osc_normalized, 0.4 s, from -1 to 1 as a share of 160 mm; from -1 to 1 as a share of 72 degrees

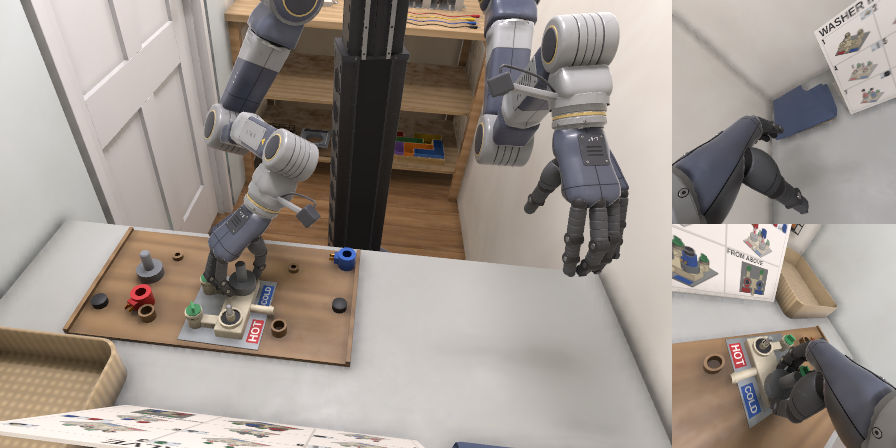R 422 -336 49, 1 1 -100, 41 -91 0, 38, tips 12 19 124, 25 72 126, 6 72 125, -10 43 56, -22 42 51. L 582 81 256, 1 -1 -100, -100 2 -1, 96, tips 15 12 123, 21 -106 124, 4 -106 125, -13 -107 122, -28 -104 102. Base. Camera 965 -286 657, -73 15 -67, 17 99 4

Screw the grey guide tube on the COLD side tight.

[-0.003, -0.003, 0.014, 0.002, 0.006, 0.006, 0.08, -0.040, -0.091, 0.010, 0.012, 0.061, 0.008, 0.001, 0.057, 0.009, 0.000, 0.000, 0.000, 0.000, 0.000, 0.000, 0.000, 0.000, 0.000, 0.000, 0.000, 0.000, -1.00, 0.000, 0.000, 0.000, 0.000, 0.000, 0.000, 0.000, 0.000, 0.000, 0.000, 0.000, 0.000, 0.000, 0.000, 0.000, 0.000, 0.000, 0.000]
